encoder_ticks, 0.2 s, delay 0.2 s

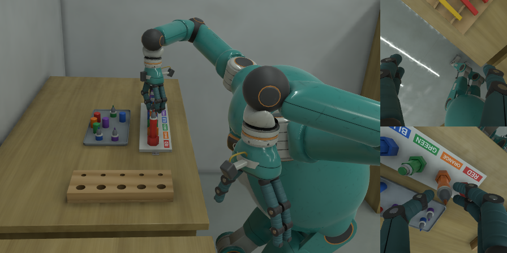R joints 123 97 -76 130 112 -89 -61, 386 -262 117, -2 3 -100, -53 85 4, 30, tips 0 -24 146, 12 23 147, -12 23 146. L joints 111 147 -62 120 -59 105 -49, 239 498 215, 0 0 -100, 57 -82 0, 126, tips 0 75 145, 12 -74 147, -12 -74 147. Torso joints 345. Base. Camera 434 1098 653, -12 -91 -40, -99 11 5
3452,3156,1185,3533,3324,1032,1356,30,0,-24,146,12,23,147,-12,23,146,3306,3718,1345,3409,1381,3244,1488,126,0,75,145,12,-74,147,-12,-74,147,345,0,0,2048

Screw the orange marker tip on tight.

3451,3133,1189,3520,3325,1007,872,21,0,-19,146,12,18,147,-12,19,146,3306,3718,1347,3408,1382,3245,1488,126,0,75,145,12,-74,147,-12,-74,147,345,0,0,2048
